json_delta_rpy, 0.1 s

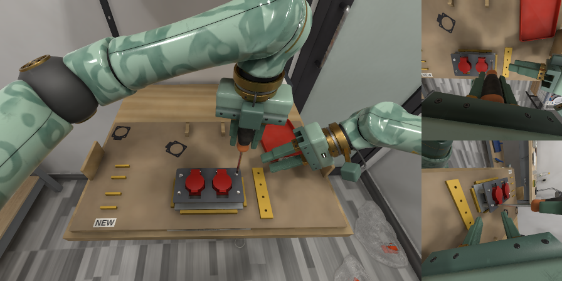R 401 -142 122, -1 82 -57, -1 57 82, 42. L 397 -67 209, 0 0 -100, -19 -98 0, 30. Base. Head 0 50. Camera 151 0 501, 64 0 -77, 0 -100 0

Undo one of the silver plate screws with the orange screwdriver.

{"left": {"rotation": {"roll": -0.1, "pitch": 0.1, "yaw": -12.9}, "grip": 0.00}}
